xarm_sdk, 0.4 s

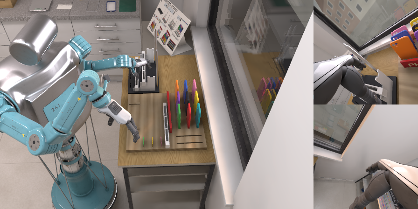R 538 -73 607, 0 0 -100, 100 0 0, 96, tips 15 -12 123, 21 106 124, 4 106 125. L 171 572 214, 0 22 -98, -19 -96 -22, 96, tips 15 11 123, 21 -102 126, 4 -104 126. Base. Camera 989 -552 1466, -36 56 -75, 84 54 0
right.set_servo_cartesian([538.2, -73.0, 606.7, 179.9, -0.1, 90.0])
right.set_gripper_position(850)
right.move_thumb(15.0, -12.0, 123.1)
right.move_index(21.2, 105.6, 124.3)
right.move_middle(4.0, 106.3, 125.3)
left.set_servo_cartesian([171.4, 571.9, 214.1, -167.6, 2.5, -10.6])
left.set_gripper_position(850)
left.move_thumb(14.8, 10.9, 123.4)
left.move_index(21.0, -101.6, 125.6)
left.move_middle(4.3, -104.4, 125.6)
base.move(0.0, 0.0, 0.0)

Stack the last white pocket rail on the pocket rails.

right.set_servo_cartesian([538.4, -73.0, 606.5, 180.0, -0.1, 90.0])
left.set_servo_cartesian([246.2, 586.6, 156.5, -169.4, -3.0, -2.6])
left.move_thumb(14.9, 10.3, 122.9)
left.move_index(21.2, -104.3, 124.4)
left.move_middle(4.4, -104.3, 125.6)
base.move(-0.1, 0.1, 0.0)
